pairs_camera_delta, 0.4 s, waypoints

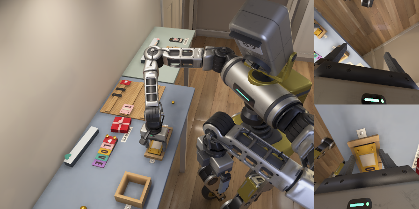R -6 191 1140, 5 72 69, -95 -17 25, 70. L 163 207 767, 5 73 69, 40 61 -68, 110. Base. Camera 952, -5 -73 -68

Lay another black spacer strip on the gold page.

R: position x=-12 y=-36 z=-8 rotation rx=-0.1 ry=+0.0 rz=+0.0 | base forward=-1 left=+0 turn_left=+0.0
